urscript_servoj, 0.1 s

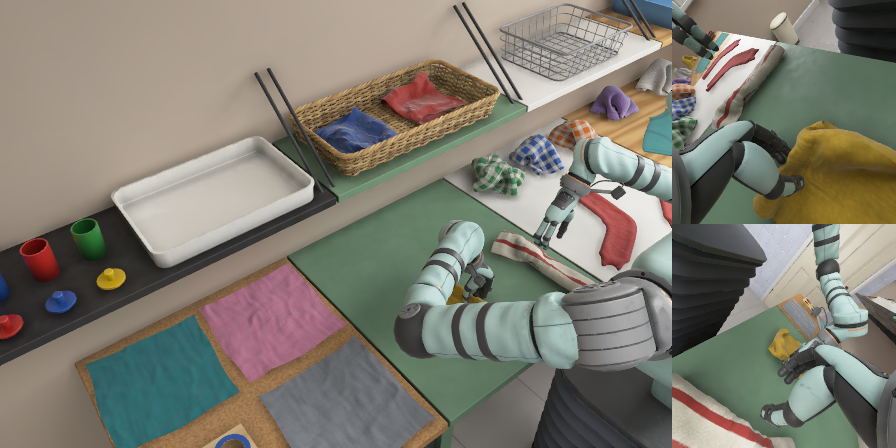R joints 32 44 -24 117 109 -100 -8, 392 -141 133, 0 0 -100, 1 100 0, 40, tips 12 13 104, 18 66 105, 3 66 105. L joints 56 33 -62 91 92 -79 -9, 437 45 24, 1 26 -97, 4 97 26, 26, tips 13 -20 104, 18 -59 106, 3 -59 105. Torso joints 237. Base. Camera -146 796 1028, 64 -42 -65, -58 -81 -4
servoj([0.5506, 0.7696, -0.4155, 2.0477, 1.8968, -1.7381, -0.1358]) # right
rq_move(129) # right
set_thumb([0.012, 0.013, 0.104]) # right
set_index([0.018, 0.066, 0.105]) # right
set_middle([0.003, 0.066, 0.105]) # right
servoj([0.9828, 0.5736, -1.0897, 1.5832, 1.5978, -1.3851, -0.1559]) # left
rq_move(173) # left
set_thumb([0.013, -0.020, 0.104]) # left
set_index([0.018, -0.059, 0.106]) # left
set_middle([0.003, -0.059, 0.105]) # left
set_torso([0.237])
set_base([0.000, 0.000, 0.0000])

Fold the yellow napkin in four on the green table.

set_thumb([0.013, 0.014, 0.104]) # right
set_index([0.018, 0.065, 0.105]) # right
set_middle([0.003, 0.065, 0.105]) # right
servoj([0.9854, 0.5865, -1.0782, 1.6017, 1.6166, -1.3848, -0.1560]) # left
rq_move(130) # left
set_thumb([0.013, -0.014, 0.105]) # left
set_index([0.018, -0.065, 0.106]) # left
set_middle([0.003, -0.066, 0.105]) # left
set_base([0.000, 0.000, -0.0001])
